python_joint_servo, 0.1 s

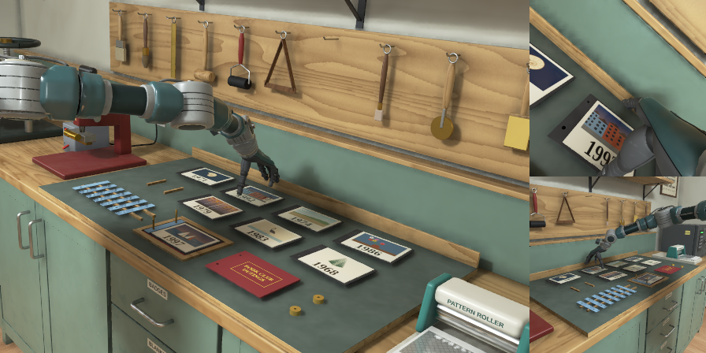R joints 75 65 -100 48 79 -34 39, 588 -641 59, 4 2 -100, 74 -67 2, 96, tips 15 -12 123, 24 124 115, 4 126 120, -15 127 113, -28 76 109. Torso joints 711. Base. Camera -1007 -529 612, 95 -9 -31, -7 -100 6
arm.servo_j([1.312, 1.142, -1.741, 0.841, 1.377, -0.598, 0.675])
arm.gripper.move(0.096)
arm.move_thumb(0.015, -0.012, 0.123)
arm.move_index(0.024, 0.124, 0.115)
arm.move_middle(0.004, 0.126, 0.120)
arm.move_ring(-0.015, 0.127, 0.113)
arm.move_little(-0.028, 0.076, 0.109)
torso.move(0.711)
base.move(0.000, 0.000, 0.000)

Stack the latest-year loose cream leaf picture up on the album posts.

arm.servo_j([1.302, 1.142, -1.744, 0.848, 1.367, -0.588, 0.693])
arm.move_thumb(0.015, -0.011, 0.123)
arm.move_index(0.024, 0.126, 0.113)
arm.move_middle(0.004, 0.126, 0.121)
arm.move_ring(-0.015, 0.127, 0.112)
